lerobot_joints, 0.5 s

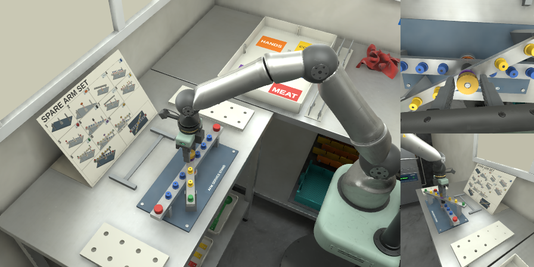R joints -8 35 17 86 -11 60 20, 581 193 127, 0 0 -100, 14 -99 0, 41. Torso joints 483. Camera 168 891 1089, 32 -60 -73, -88 -48 0
{"j1.pos": -7.7, "j2.pos": 35.1, "j3.pos": 17.4, "j4.pos": 86.2, "j5.pos": -11.2, "j6.pos": 60.4, "j7.pos": 19.7, "grip.pos": 37, "t1.pos": 483.3}

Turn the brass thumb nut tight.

{"j1.pos": 1.9, "j2.pos": 37.9, "j3.pos": 32.2, "j4.pos": 86.1, "j5.pos": -21.6, "j6.pos": 62.3, "j7.pos": -35.0, "grip.pos": 37, "t1.pos": 483.5}
